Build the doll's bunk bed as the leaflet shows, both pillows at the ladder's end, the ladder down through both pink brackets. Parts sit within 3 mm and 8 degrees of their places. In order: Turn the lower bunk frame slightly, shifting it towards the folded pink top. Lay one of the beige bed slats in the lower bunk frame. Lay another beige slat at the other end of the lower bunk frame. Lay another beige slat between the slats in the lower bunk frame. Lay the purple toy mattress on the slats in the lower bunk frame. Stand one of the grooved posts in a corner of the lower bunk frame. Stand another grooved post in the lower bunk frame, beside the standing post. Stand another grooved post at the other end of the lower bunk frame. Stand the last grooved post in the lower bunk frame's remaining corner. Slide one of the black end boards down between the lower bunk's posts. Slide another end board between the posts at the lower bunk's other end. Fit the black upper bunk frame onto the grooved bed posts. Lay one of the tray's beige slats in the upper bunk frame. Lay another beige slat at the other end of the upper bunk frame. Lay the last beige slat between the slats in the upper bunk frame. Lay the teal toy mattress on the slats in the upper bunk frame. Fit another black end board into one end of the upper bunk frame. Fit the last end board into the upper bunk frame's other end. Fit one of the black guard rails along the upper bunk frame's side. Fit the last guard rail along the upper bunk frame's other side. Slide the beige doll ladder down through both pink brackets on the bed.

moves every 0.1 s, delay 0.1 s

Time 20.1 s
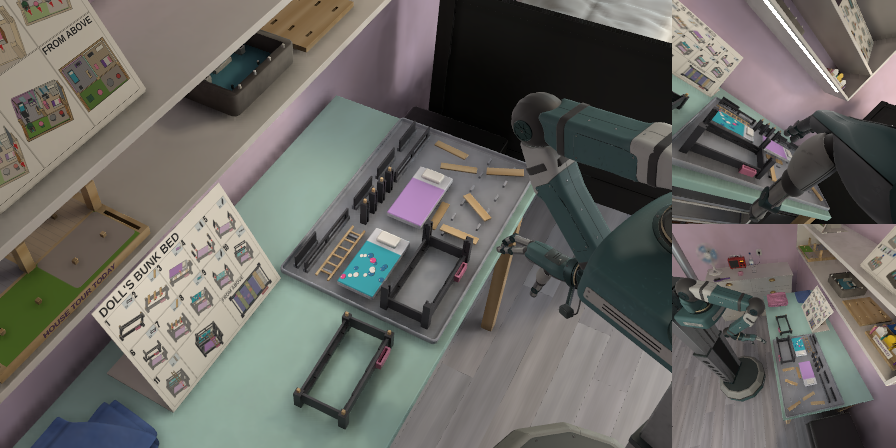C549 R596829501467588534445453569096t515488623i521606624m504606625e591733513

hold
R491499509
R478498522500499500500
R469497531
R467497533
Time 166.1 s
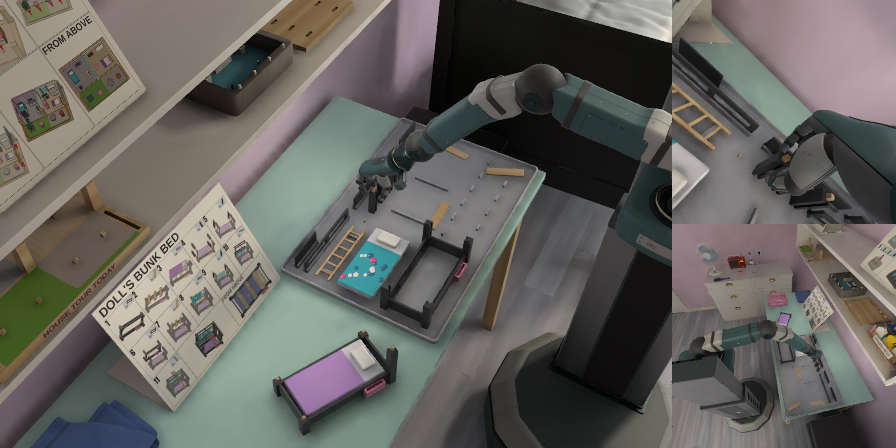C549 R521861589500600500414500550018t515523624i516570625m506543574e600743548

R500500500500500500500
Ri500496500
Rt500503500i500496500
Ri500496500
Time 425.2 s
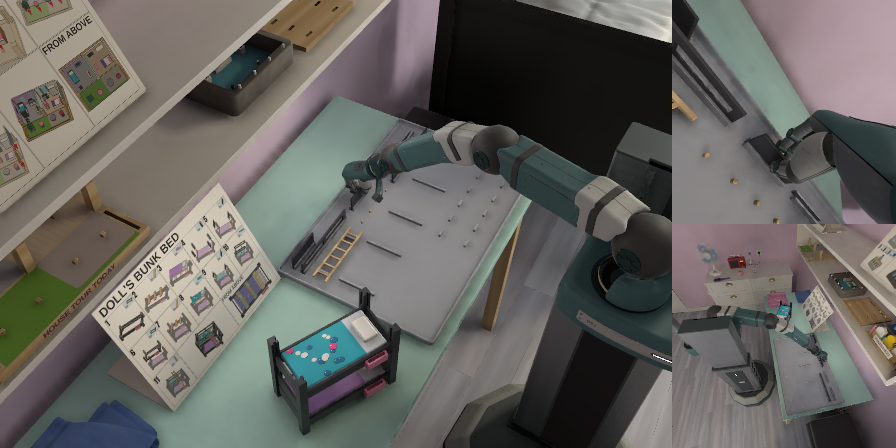C549 R513869600513597522414500551000t515539624i524554625m507554625e577762524

R500493500i498491496
R500486500t503520492
R500478500
R500470500
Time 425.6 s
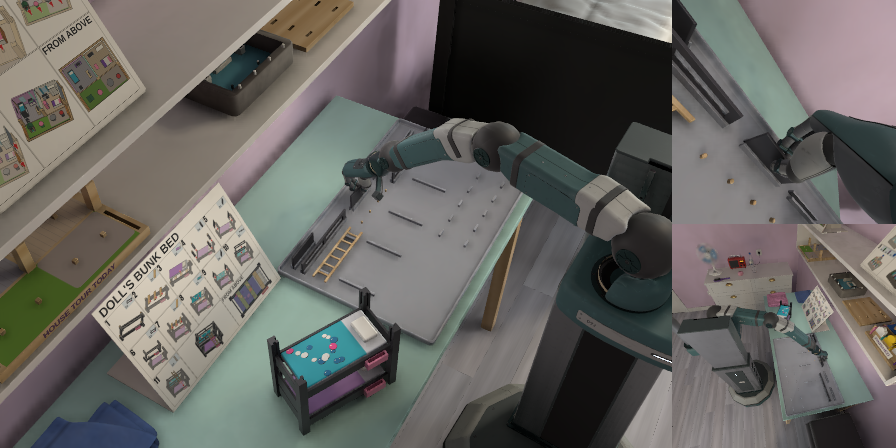C549 R513865600513597522414500551000t515540624i524554625m506554625e577756524

R500463500
R500459500
R500456500
R500456500
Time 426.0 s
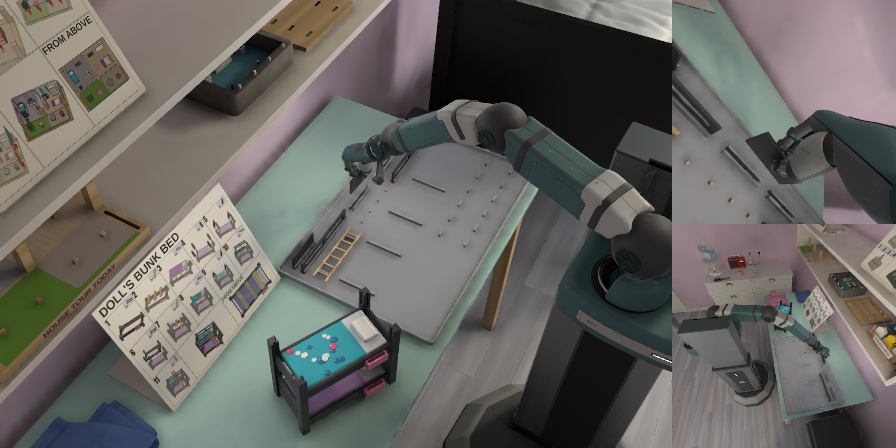C549 R513849600513597522414499551000t515540624i524554625m506554625e579741523

R501456500
R501456500
R500456500
R500457500
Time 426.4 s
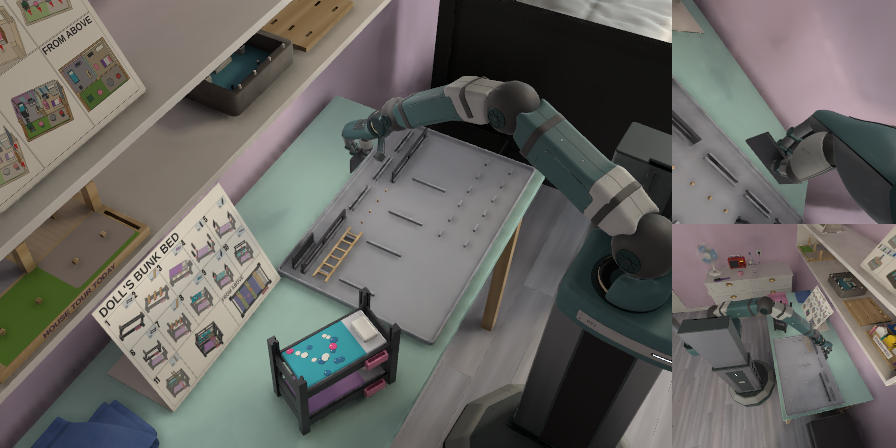C549 R513830600513597522414499551000t515540624i524554625m506554625e581728520

R500457500
R501460500
R500474500
R500491501
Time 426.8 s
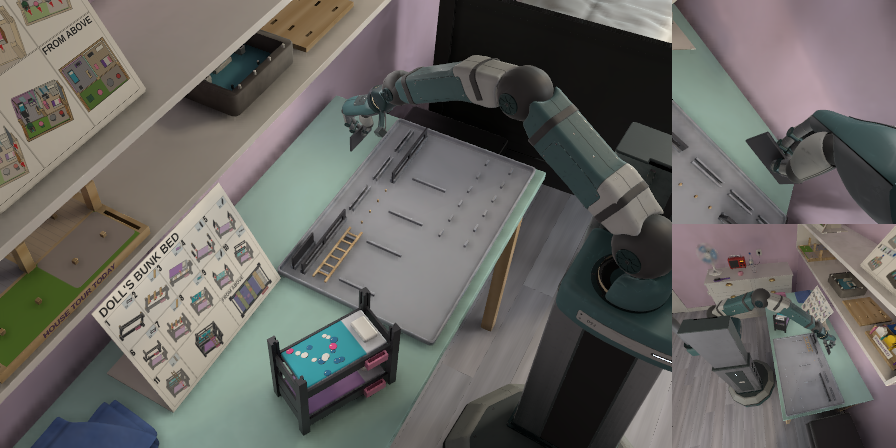C549 R513812600513597522414499551000t515540624i524554625m506554625e584719517

hold
hold
hold
hold
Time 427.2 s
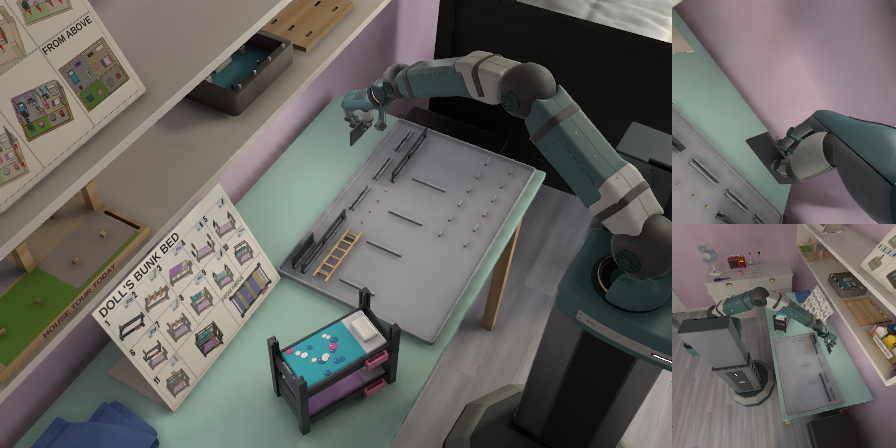C549 R513811600513597522414500551000t515540624i524554625m506554625e584719517

hold
R501500500
hold
hold
hold
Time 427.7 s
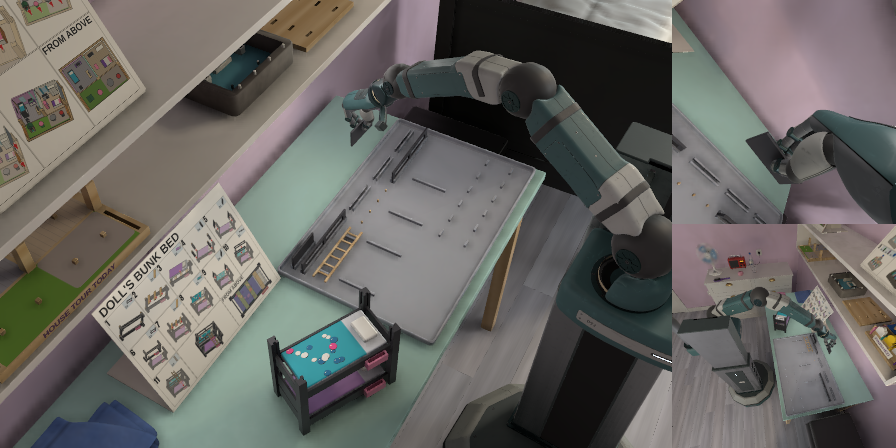C549 R513811600513597522414500551000t515540624i524554625m506554625e584719517

Rt501520492 B496500501
B486500503
B471500505
B457500507
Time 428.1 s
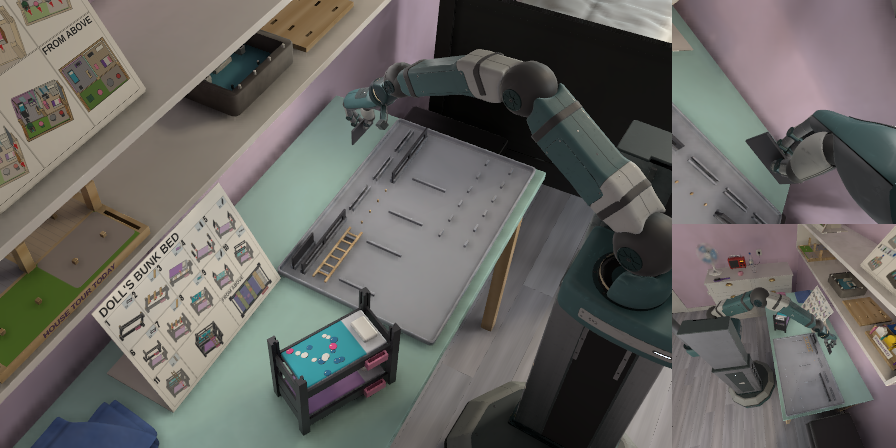C549 R515811604513597522414500551000t515540624i524554625m506554625e587719522

B448500509
B443499511
B443499511
B447500508
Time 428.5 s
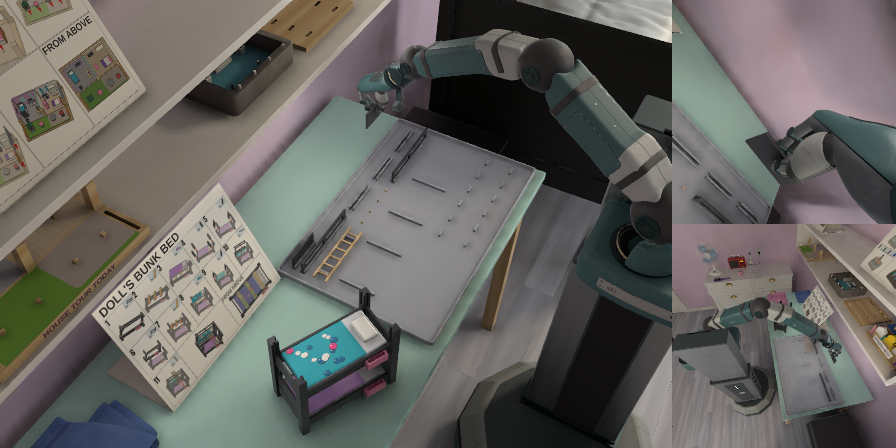C549 R524811620512597523412500548000t515540624i524554625m506554625e598719540

B457500506
B470500506
B485500504
hold
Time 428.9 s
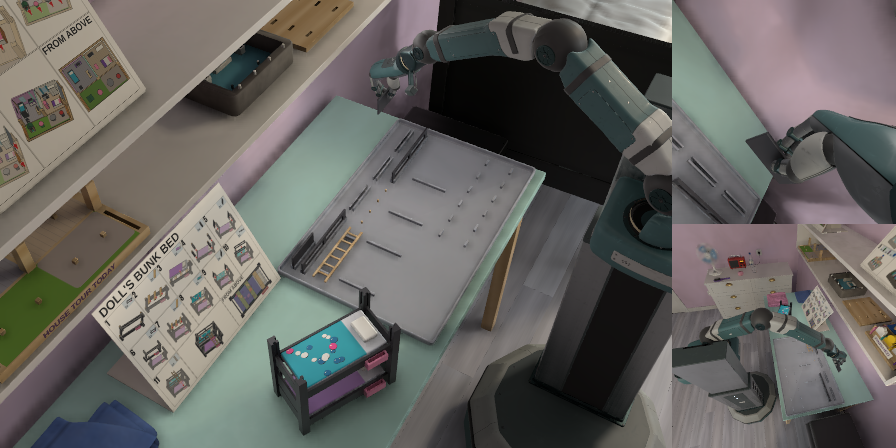C549 R530811630512597523412500547000t515540624i524554625m506554625e605719551

hold
hold
hold
hold
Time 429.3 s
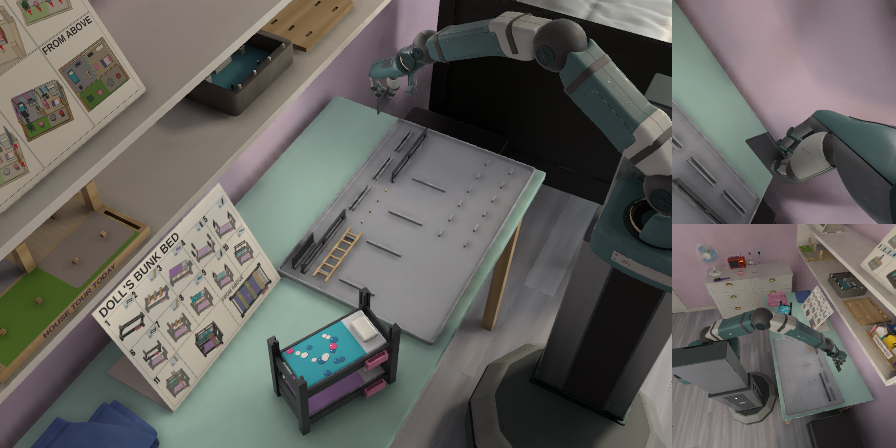C549 R530811630512597523412500547000t515540624i524554625m506554625e605719550

hold
R484500484500496500500
R468500468500493500500
R462500461500492500500
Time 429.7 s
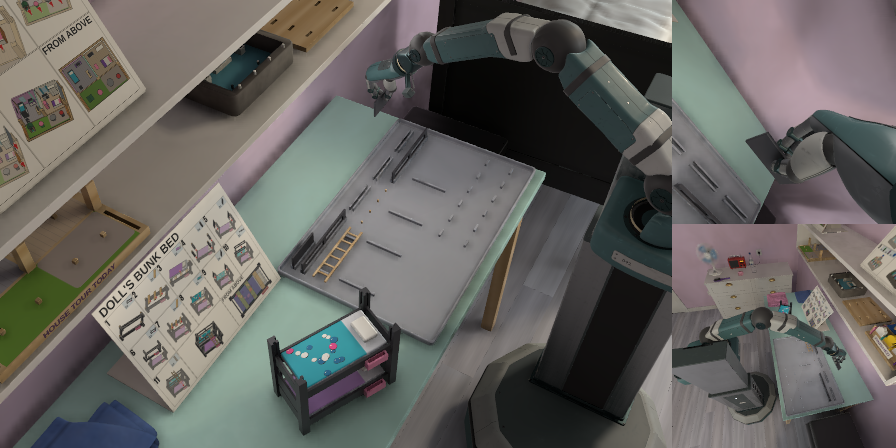C549 R523811623511597523409500542000t515540624i524554625m506554625e602719548

R464500460500492500500
R466500458500492501500
R466500457500491501500
R467500456501491500500
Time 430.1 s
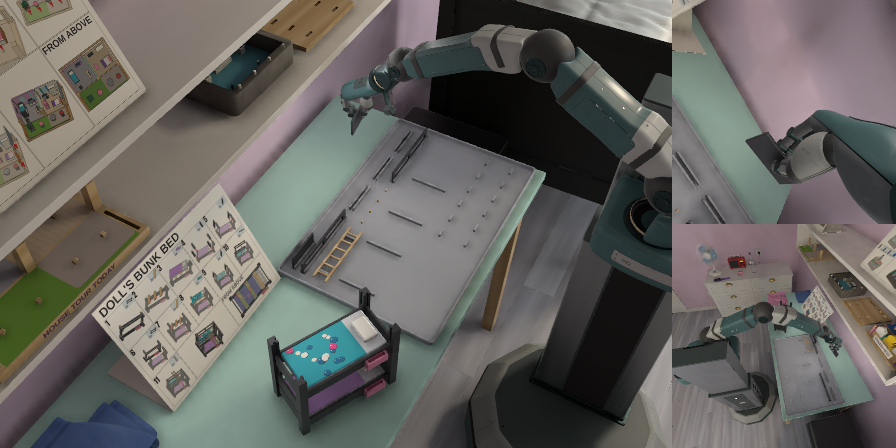C549 R508811606507597525405499531000t515540624i524554625m506554625e596720541

R468500455500492500500
R470500454500492501500
R472500453500492501500
R473500452500492500500
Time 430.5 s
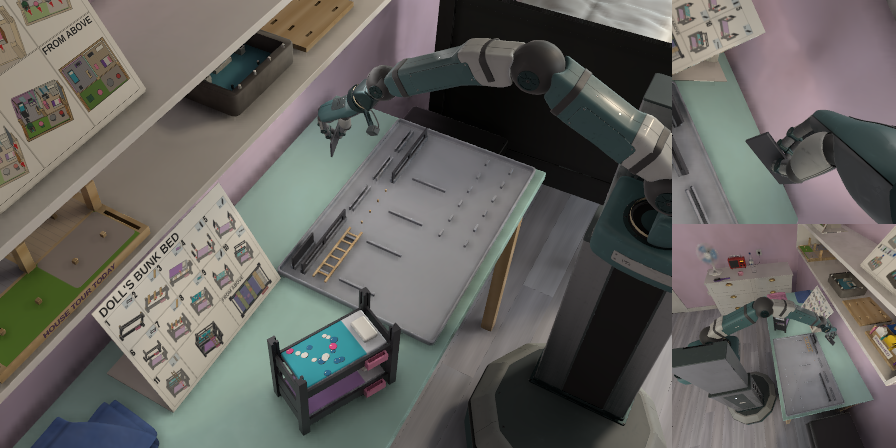C549 R494811587503596526402499518000t515540624i524554625m506554625e590720533

R474500451500492500500
R476500451500492500500
R478499450500492500500
R479499449500492501500
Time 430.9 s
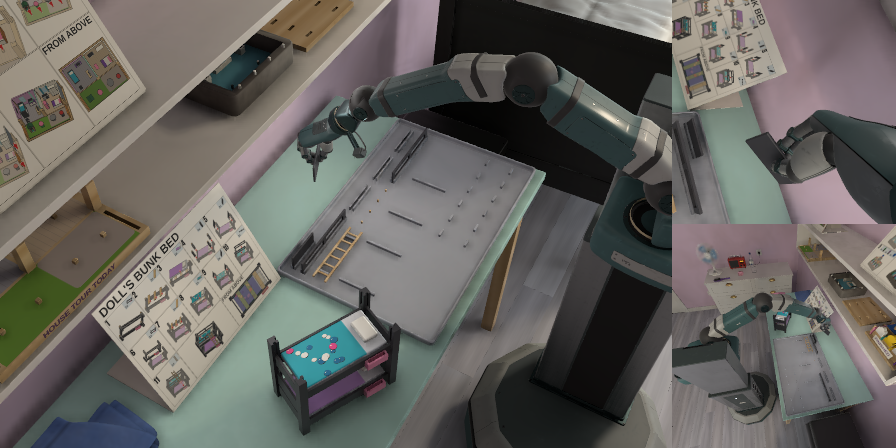C549 R484811567500596526400499506000t515540624i524554625m506554625e586721525

R481500448500492501500
R483500448500491500500
R484500448500491500500
R485500447500492501500m500488494
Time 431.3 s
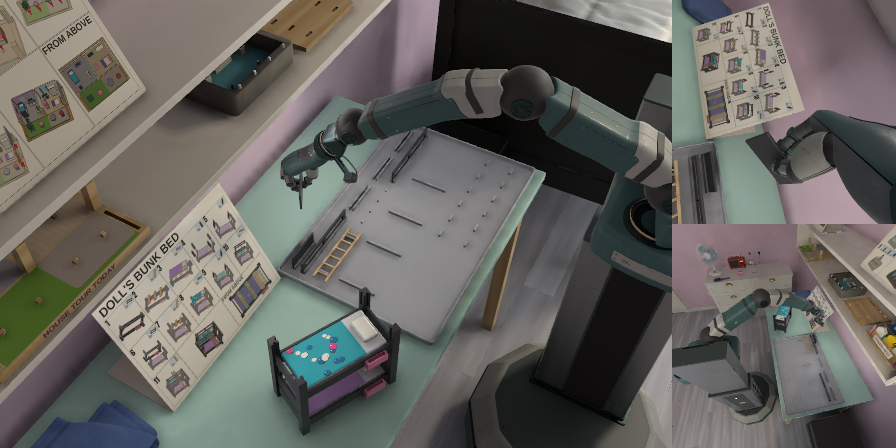C549 R476811545497596527400498493000t515540624i524554625m506554625e583721516

R487500446500492501500
R489500446500492500500
R490500446500492500500
R492500446500492501500
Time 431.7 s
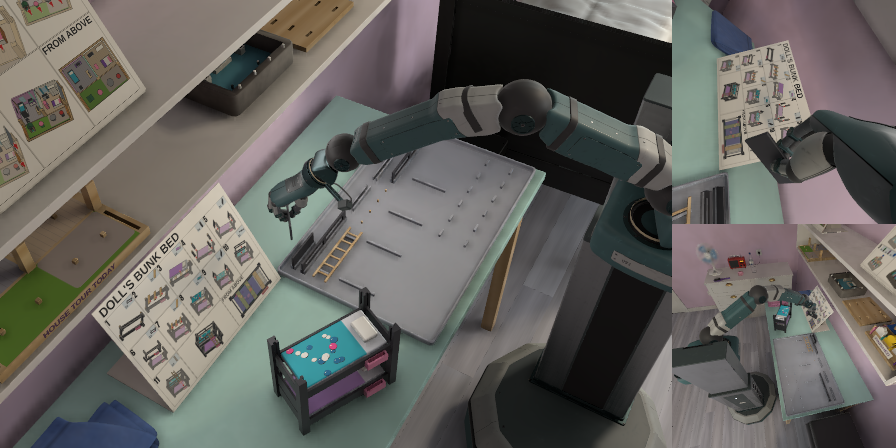C549 R470811522493596526402498481000t515540624i524554625m509554625e580722506

R494500446500492501500
R496499445500492500500
R497500445500492500500
R499500445500492500500
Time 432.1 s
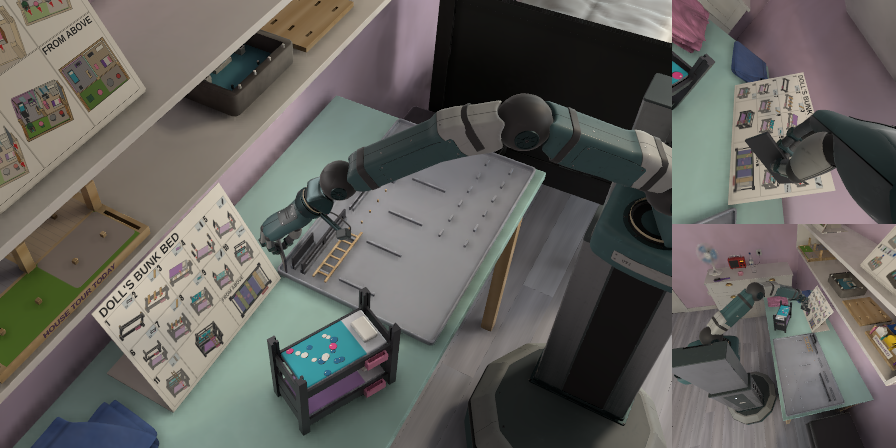C549 R468811499489596525405497469000t515540624i524554625m509554625e579723497

R501500445500492500500
R502500445500492501500
R504500445500492501500
R506500445500492500500
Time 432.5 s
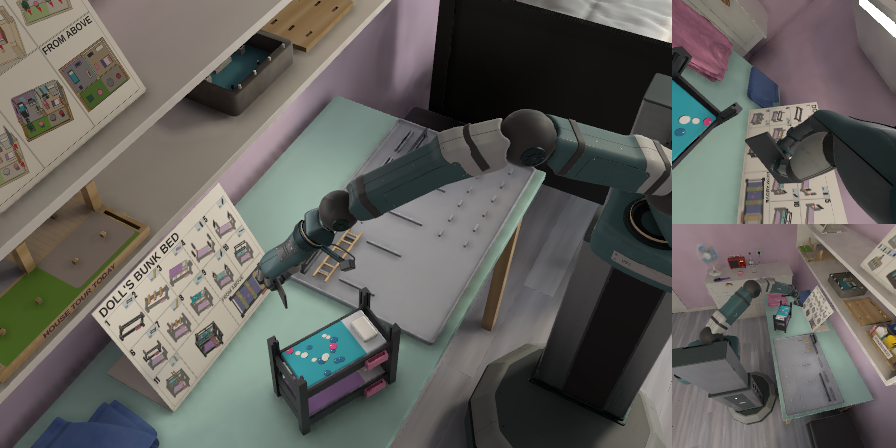C549 R468812476485596524410497457000t515540624i524554625m509554625e580723487

R507500446500492500500
R509500447500492501500t502520492i498492497
R510501449500492501500
R509507457500494500500
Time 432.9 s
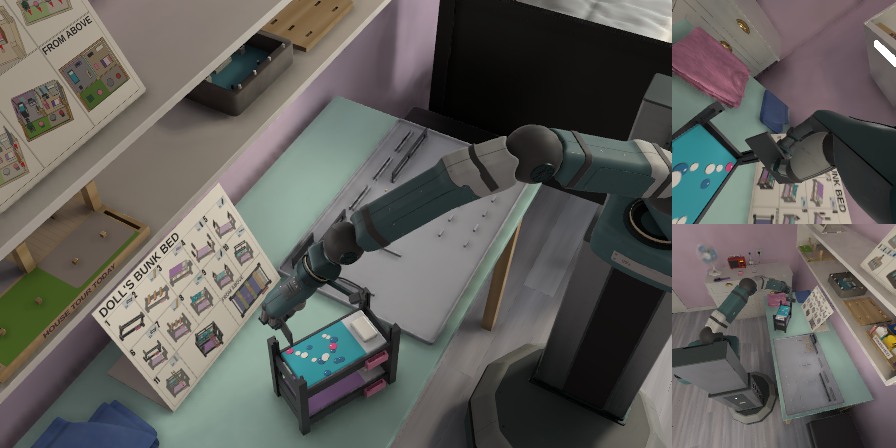C549 R471812453482596522416496447000t516540624i524555625m509554625e581724478

R507514467500496500500
R505511481500498500500
R502504493500499500500
hold
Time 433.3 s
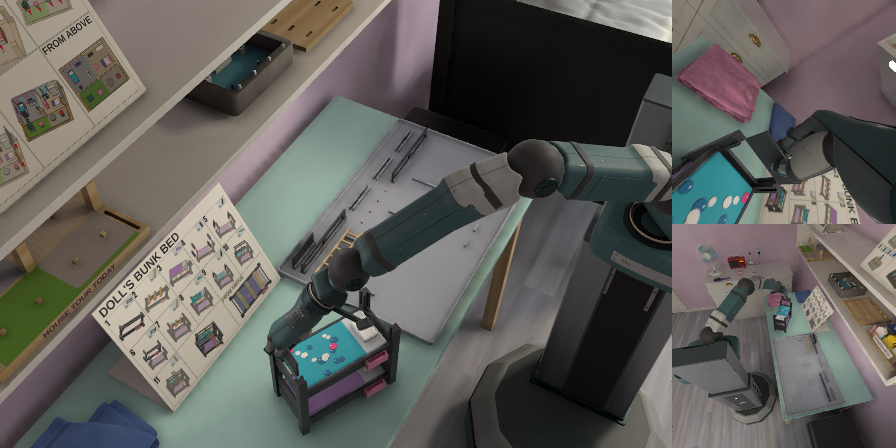C549 R473816445481596521418496443000t516540624i524555625m509553625e581726474

hold
Rm497488493
hold
R500501500
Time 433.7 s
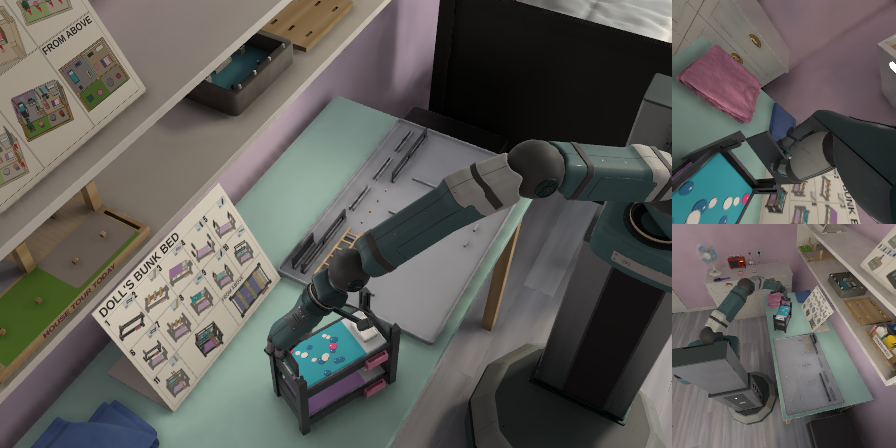C549 R473816444481596521418496443000t516539624i524555625m509553625e581726474

R500504500501498501500
R500506500502498501500
R500505500501499500500
R500504500
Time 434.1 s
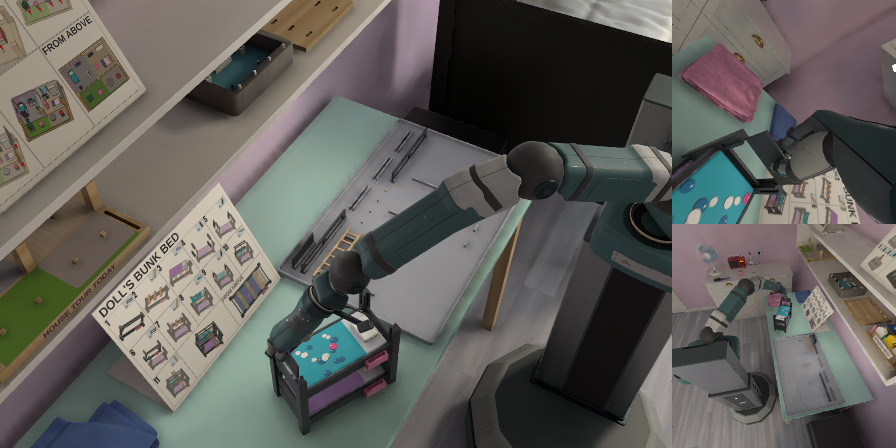C549 R473818444480596522419497441000t516539624i524555625m509553625e580727474

R500504500
R500503500
R500502500
hold
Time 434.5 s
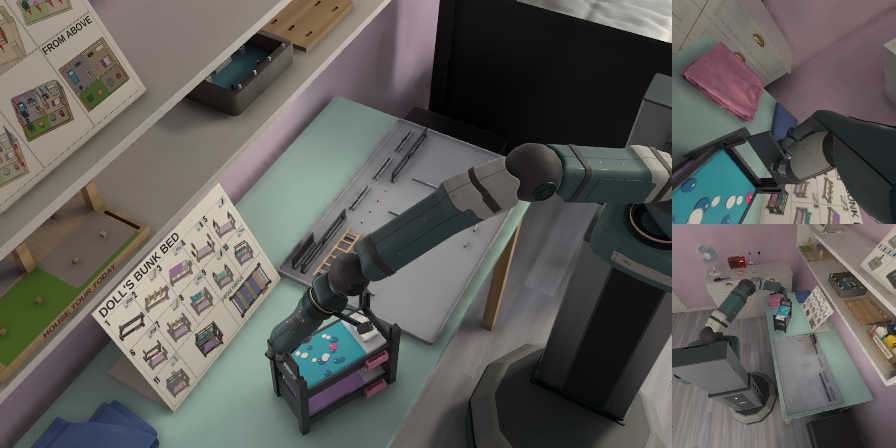C549 R473819444480596522419497441000t516539624i524554625m509553625e580728474

Ri498493497m496487493
hold
R500505500
R500512500
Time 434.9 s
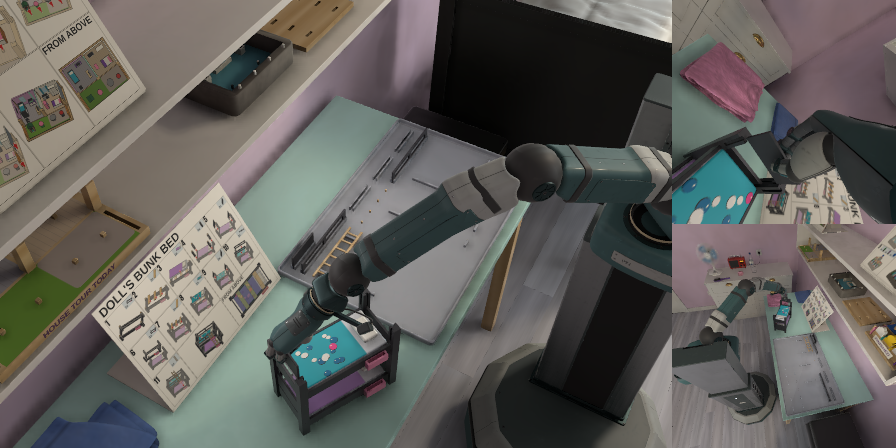C549 R473820444480596522419497441000t516540624i523555625m507553625e580729474

R500518500
R500519500
R500517500
R500514500
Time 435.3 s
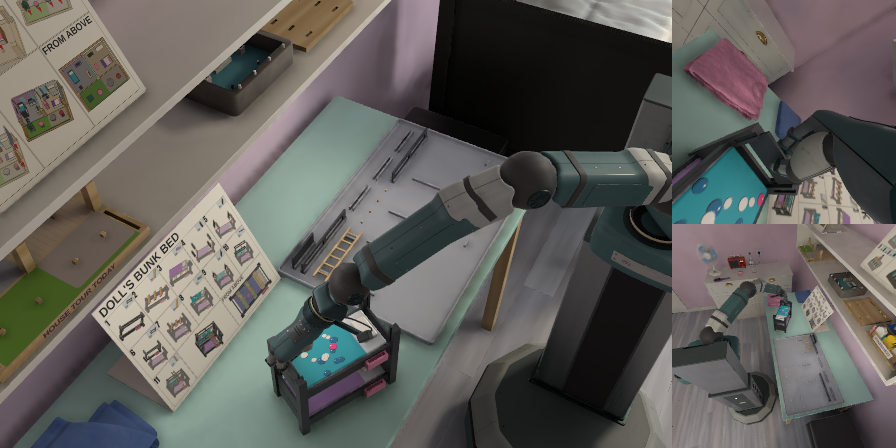C549 R473827444481596522419497441000t516540624i523555625m507553625e578733474

R500509500
R500504500
hold
hold
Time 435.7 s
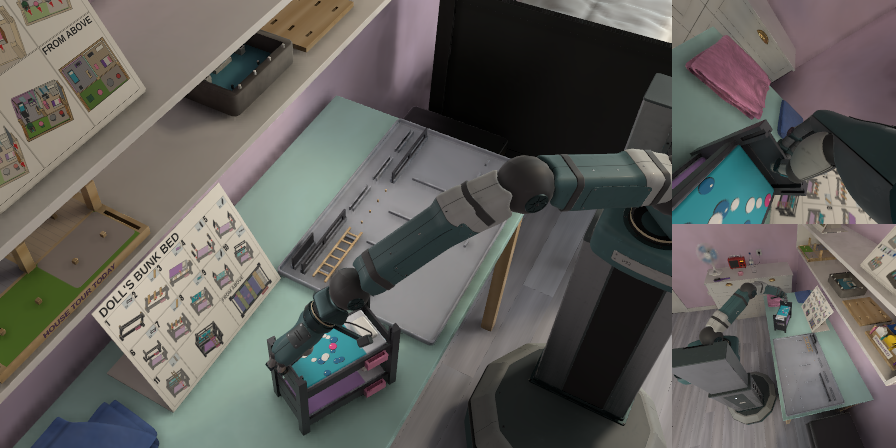C549 R473829444480596522419497441000t515539624i523555625m507553625e578735473

Rt501515494i499495498m499491495
Rt500505498i500498499m500497498
Rt500499500i500501500m500501500
Rt500497500i500503500m500503500
Rt500495500i500505500m500505500
Rt500493500i500508500m500509500
Ri500505500m500507500
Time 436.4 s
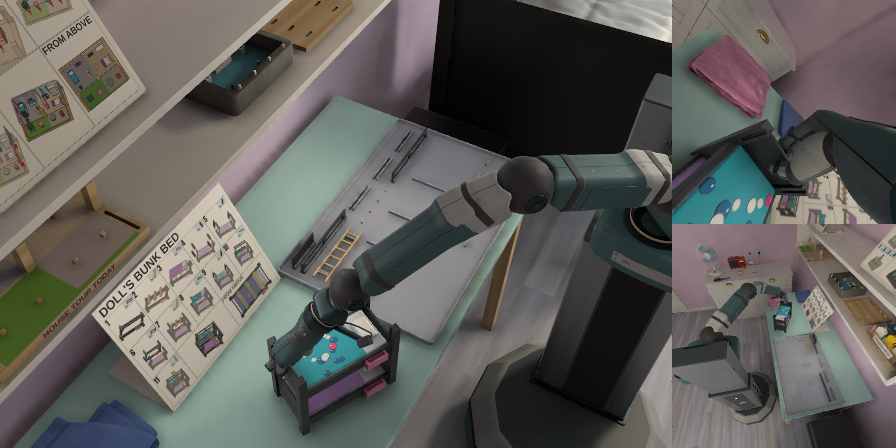C549 R473830444481596522419497441008t515535624i524559625m507558625e578735473

hold
R500498500t500499500m500501500
R500490500
R501480500
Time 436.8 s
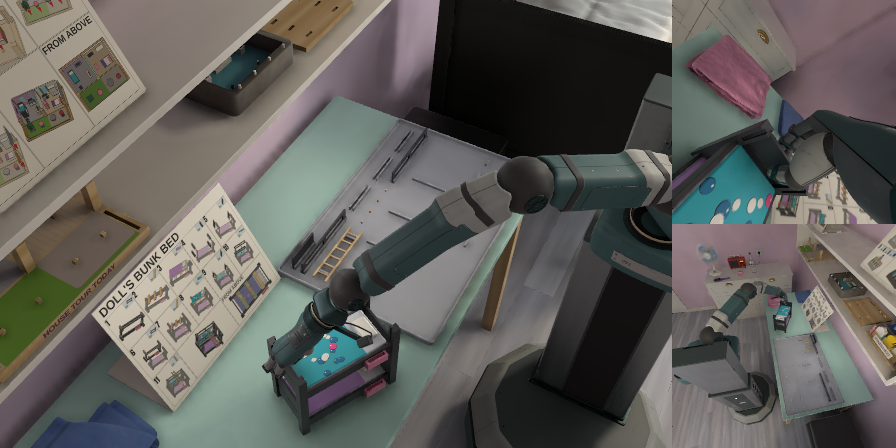C549 R473829444481596522419497441017t515531624i524563625m507563625e578734473

R501470500
R501466500
R500477500
hold
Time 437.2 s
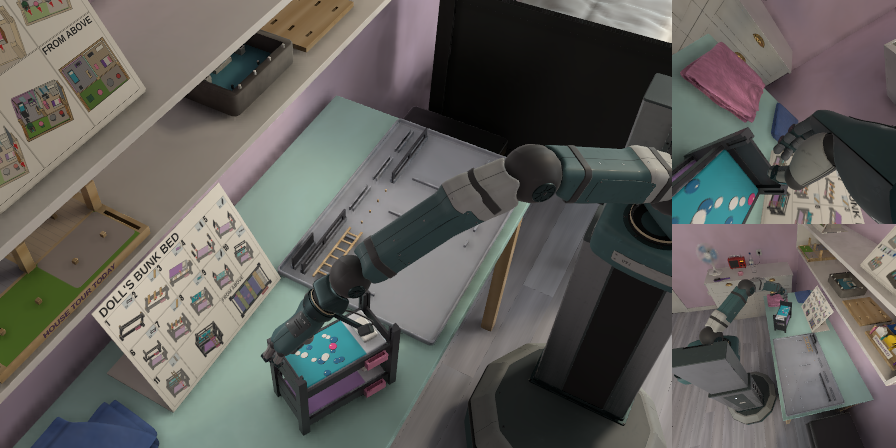C549 R473816444480596522419496441017t515531624i524563625m507563625e581726474

R499500500
hold
hold
B505500499
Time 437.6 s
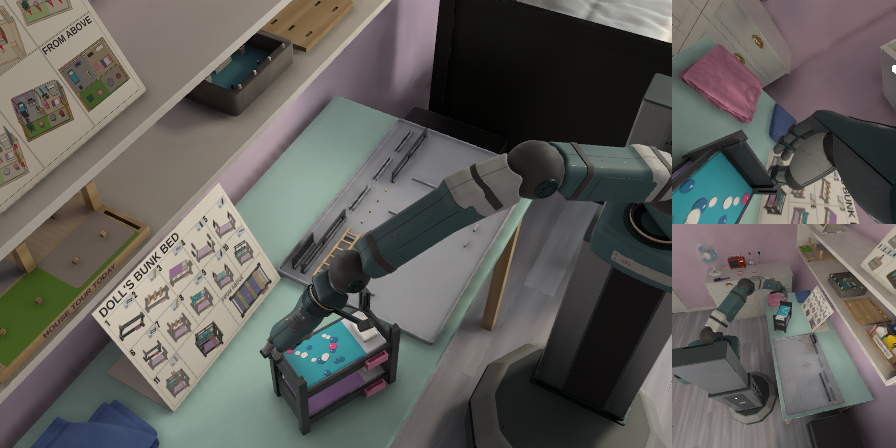C549 R473816444480596522419497441017t515531624i524563625m507563625e581726474

B513500496
B523500493
B533500489
B542499487
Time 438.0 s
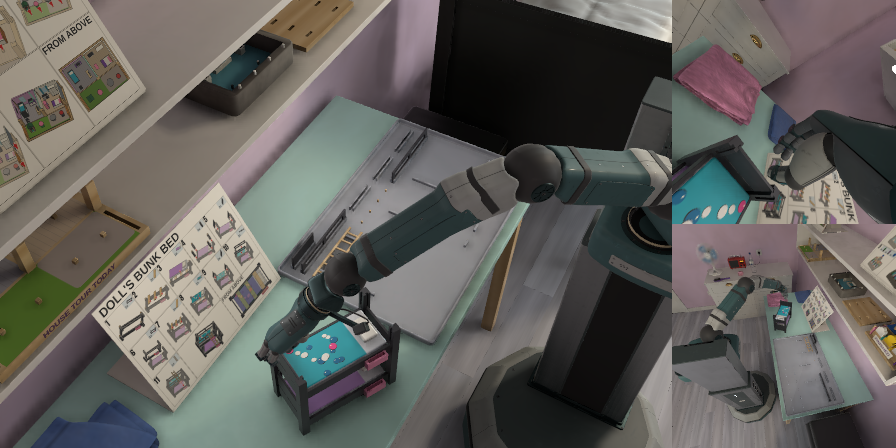C549 R469816440481596522419497442017t515531624i524563625m507563625e575726468

B549499484
B555499484
R500500500 B561499483
B565499481
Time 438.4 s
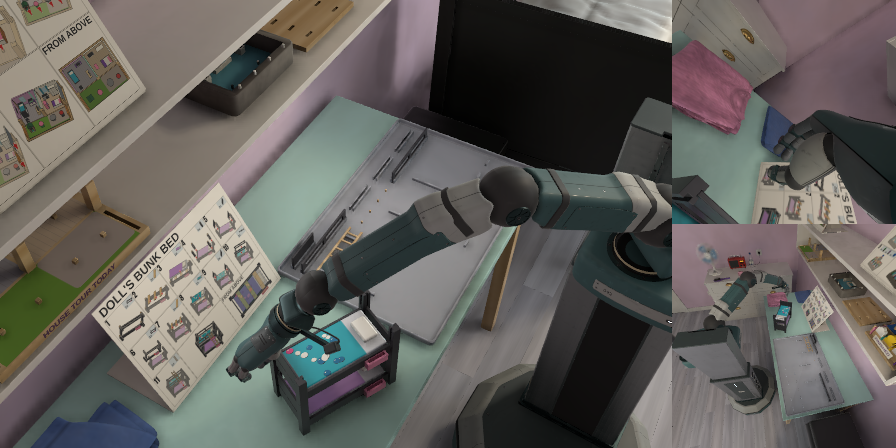C549 R454816431482596523416497446017t515531624i524563625m507563625e561726452

B568499480
B569499480
B569499480
R500500501 B568498480
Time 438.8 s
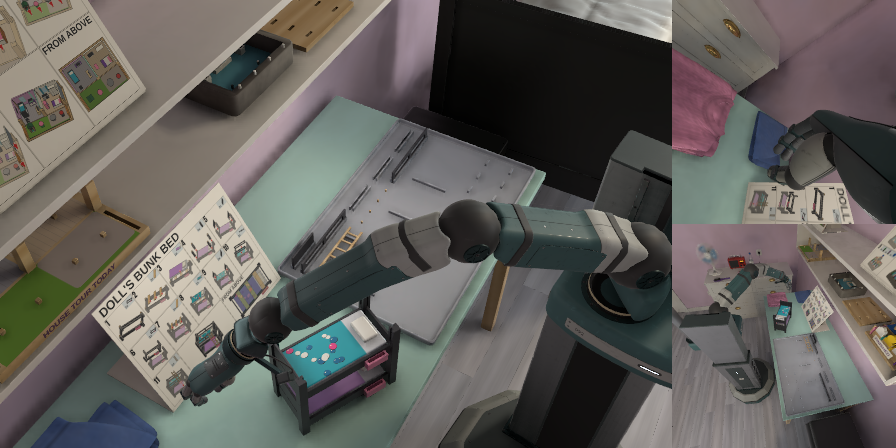C549 R434816419483596524413497451017t515531624i524563625m507563625e542726434

B565499480
R500500500 B560499484
B554499485
B547499486
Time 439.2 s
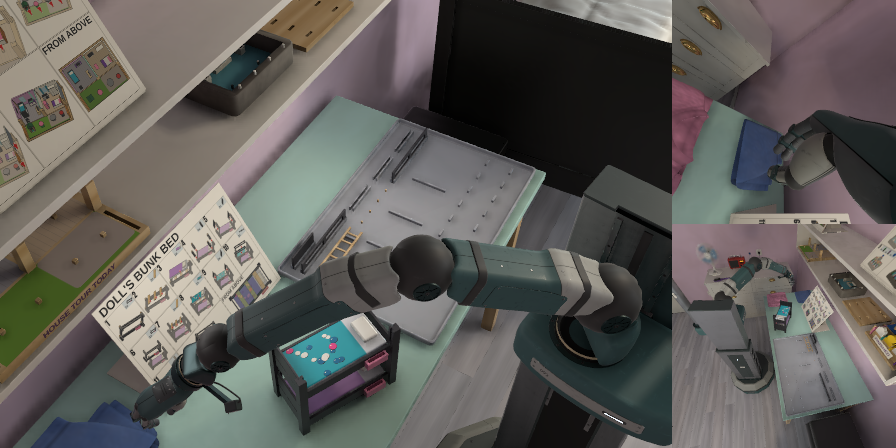C549 R414816409485596525410497456017t515531624i524563625m507563625e524726418

B540499489
B531499492
B522500495
B512500498
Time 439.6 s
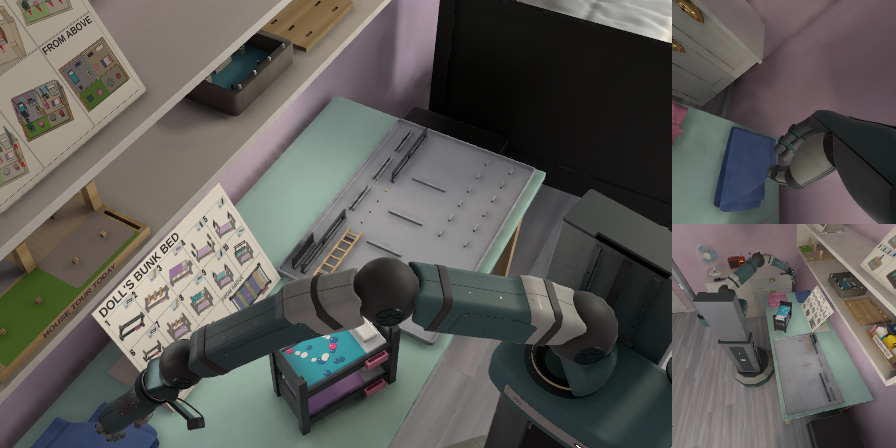C549 R403816404486596526409497459017t515531624i524563625m507563625e514726410

hold
hold
hold
hold
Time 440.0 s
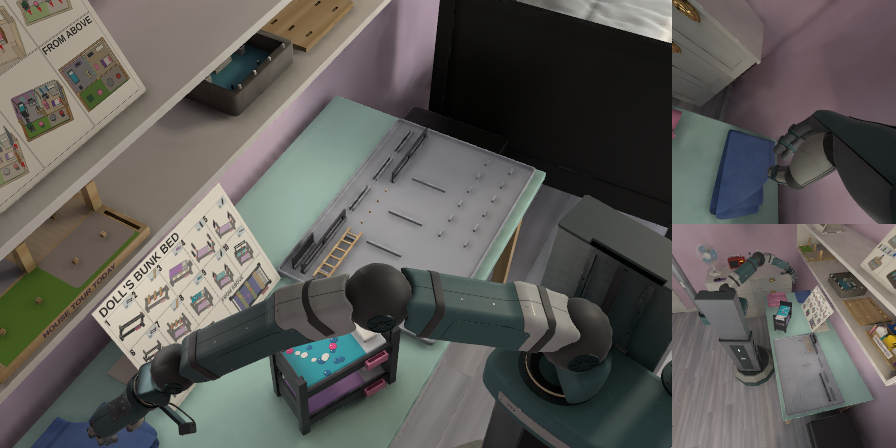C549 R402816403485596525409497459017t515531624i524563625m507563625e513726410

hold
R500500522500503500500t500502500
R501500545500507500500t501508498i500497499m499497499
R502500554500508500500t500503499i500499500m499499500
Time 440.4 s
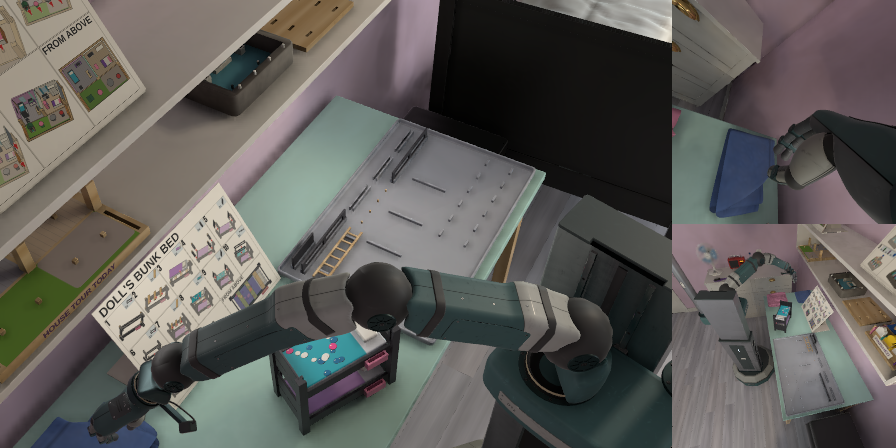C549 R402816409486596526407497462016t515532624i524563625m507563625e513726414

R504499553500508500500t501509497i499496499m499495498
R506499552500508499500t501514495i499494498m500493497
R507500553500509499500t501516495i499493498m500492497
R508500554500509500500t499491503i501504502m501504502
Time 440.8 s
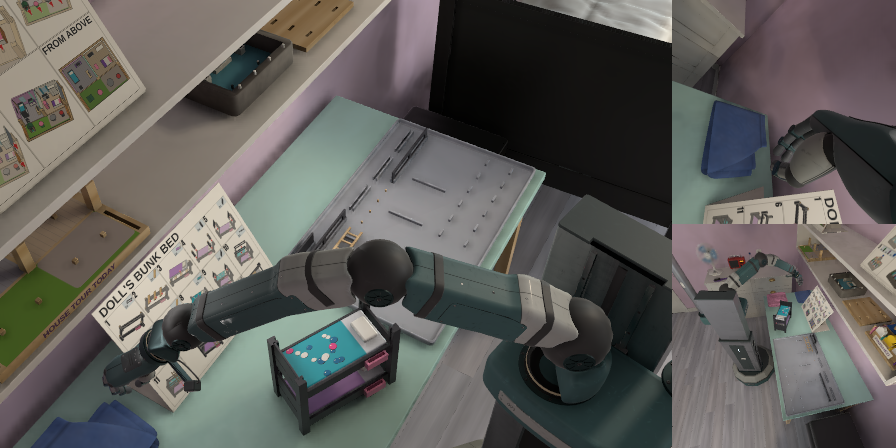C549 R404816432490596527403497474000t516544620i523557623m506557622e514724423

R510500553500508500500t499494503i500502501m500502502
R512500552500508499500t499487504i501504502m500505503
R513500552500508499500
R514500552500508500500
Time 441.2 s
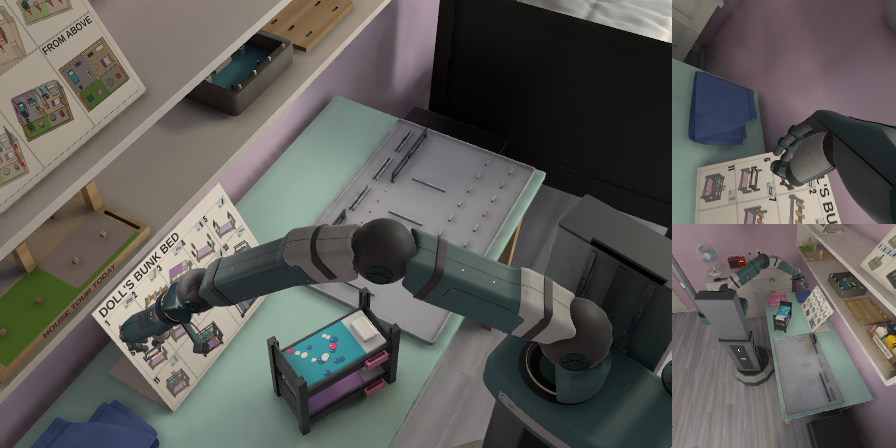C549 R409816454494596527401498487008t515536623i524560625m506560625e516723432

R516499552500508500500
R518499551500508500500
R520500550500508500500
R522500550500508499500
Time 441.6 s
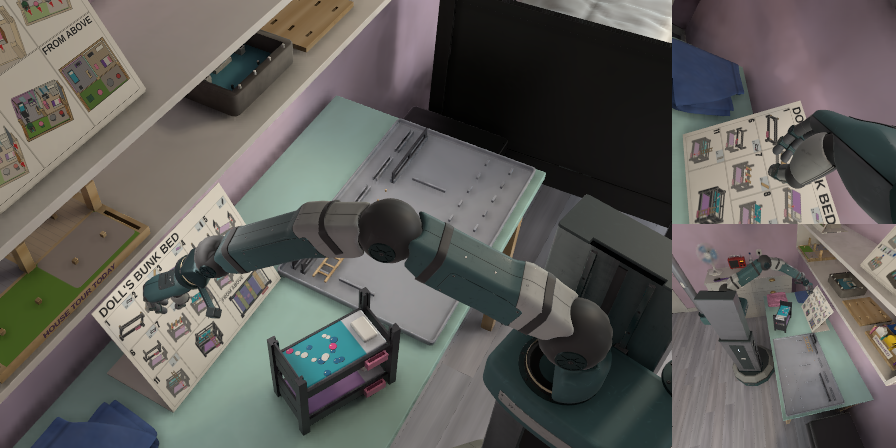C549 R416816476498596528400498499013t515533624i524561626m506561625e520722441

R522500549500508499500
R524500548500509500500
R526500547500509500500
R527499547500508500500
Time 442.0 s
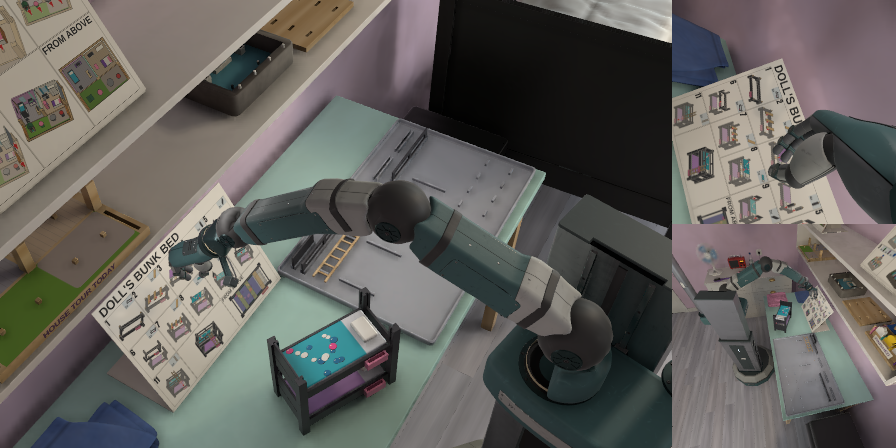C549 R427816496502596527401498512013t515533624i524561626m506561625e524720449

R528499546500508499500
R530500545500509499500
R532500544500509500500
R533500543500509500500
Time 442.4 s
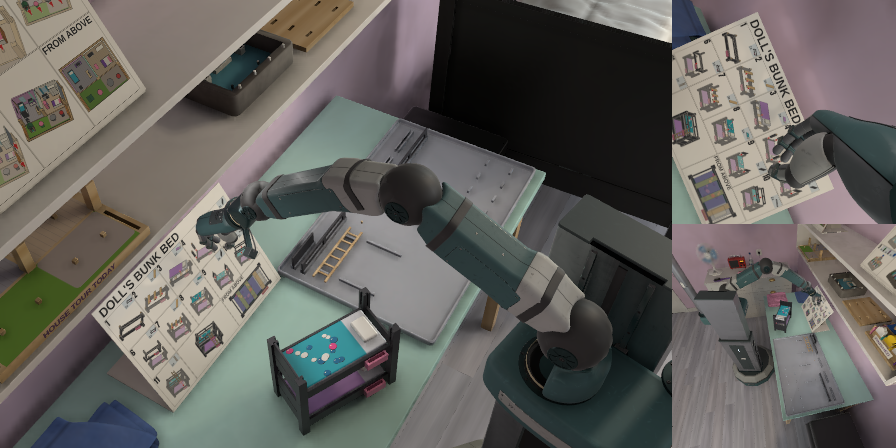C549 R439816515505596526403499524013t515533624i524561626m506561625e530719457

R534500542500508499500
R535500541500508499500
R536500540500509500500
R538499538500509500500
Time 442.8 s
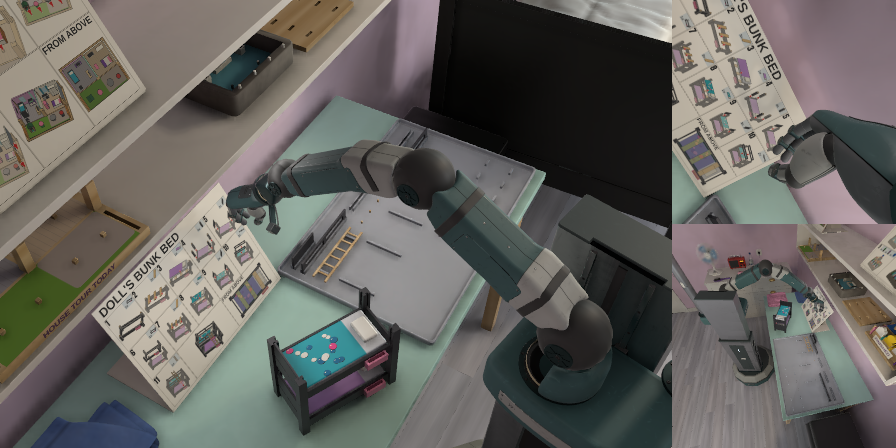C549 R454816532509596525407499536013t515533624i524561626m506561625e536718464

R539501537500508500500
R537507534500508500500
R534515529499507499500
R525525521500505499500
